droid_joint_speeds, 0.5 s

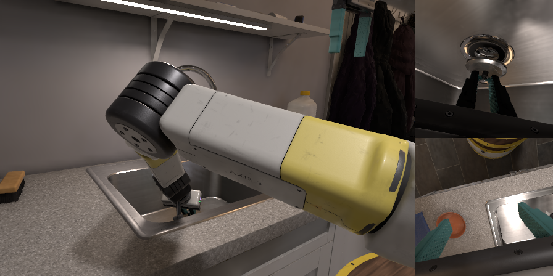R joints -5 1 -2 81 -9 98 1, 466 -214 568, 0 0 -100, 0 100 0, 110. L joints 28 69 39 86 -23 7 -47, 797 41 50, 50 -52 -70, 72 69 0, 19. Camera 83 489 484, 79 -57 -21, -58 -82 3

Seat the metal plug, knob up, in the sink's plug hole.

[0.00, 0.00, 0.00, 0.00, 0.00, 0.00, 0.00, 0.00, 0.01, 0.10, -0.01, -0.02, -0.03, -0.05, -0.04, 1.00]
